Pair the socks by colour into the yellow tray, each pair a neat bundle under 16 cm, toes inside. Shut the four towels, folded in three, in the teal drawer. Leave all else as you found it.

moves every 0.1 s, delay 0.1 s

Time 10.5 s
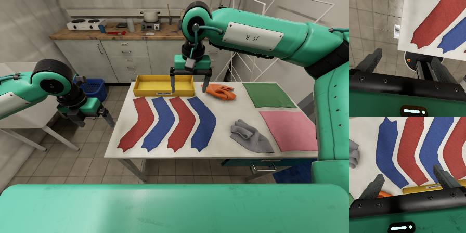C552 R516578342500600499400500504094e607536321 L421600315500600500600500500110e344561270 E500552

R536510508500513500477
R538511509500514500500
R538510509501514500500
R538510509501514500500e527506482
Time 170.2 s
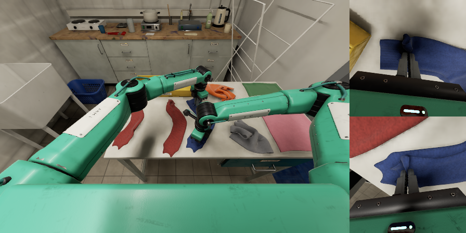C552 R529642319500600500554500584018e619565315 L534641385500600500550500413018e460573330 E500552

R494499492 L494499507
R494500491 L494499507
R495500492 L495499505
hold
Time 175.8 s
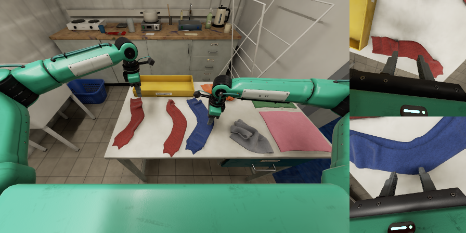C552 R545630343501600500517500599048e628558309 L451605371500600499526500403043e378555315 E500552

R495517502
R498515501
R499513500
R500510500
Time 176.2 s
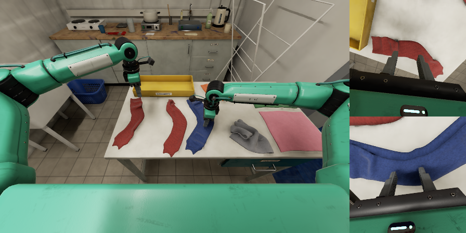C552 R543638345501600499515501599048e626562310 L451605371500600500526500403043e378555315 E500552

R500506499
hold
R500500499
hold
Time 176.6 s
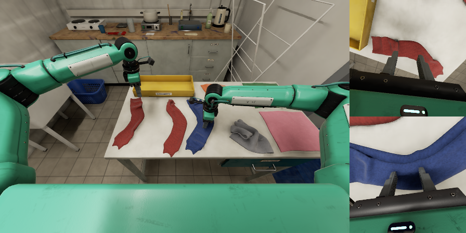C552 R542641345500600500515500599048e625563311 L451605371500600499526500403043e378555315 E500552

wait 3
R501499498
hold
R501500499
hold
hold
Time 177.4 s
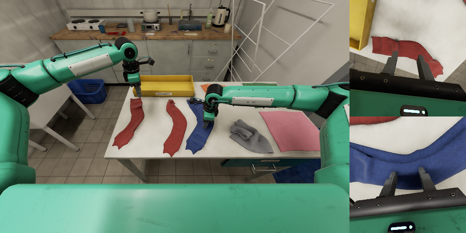C552 R543641345500600500515500599048e626563310 L451605371500600500526500403043e378555315 E500552

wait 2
R500501499
R500502499
R500503499
R500502499
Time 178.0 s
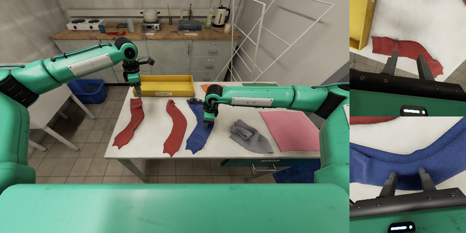C552 R543642345500600500515500599048e626563310 L451605371500600499526500403043e378555315 E500552

R500502499
R500502499
R500502499
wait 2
R500502499500500500490
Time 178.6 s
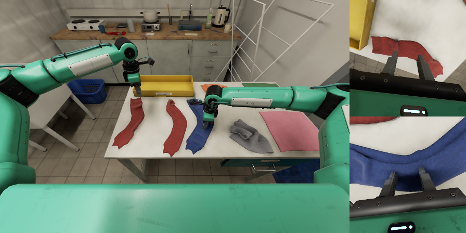C552 R543642345500600500515500599048e626564311 L451605371500600500526500403043e378555316 E500552

R500502499500500500490
R500502499500500500490
R500502499500500500490
R500502499501500500490
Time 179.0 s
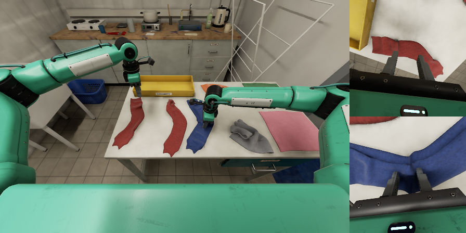C552 R543642345500600499515501599029e626564311 L451605371500600500526500403043e378555316 E500552

R501502499501500500490
R501503499500500500490
R500502499500500500490
R500502499500500500490
